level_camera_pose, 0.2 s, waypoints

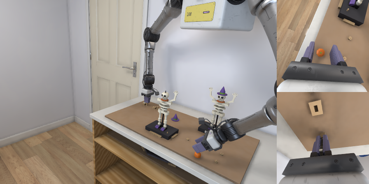R 94 515 1334, -2 100 2, -66 0 -75, 6. L 304 493 732, -62 70 35, 49 0 87, 47. Base. Camera 1366, 2 32 95, 100 -5 0
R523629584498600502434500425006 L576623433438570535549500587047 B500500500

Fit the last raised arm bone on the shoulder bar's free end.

R523621584498600502434500425000
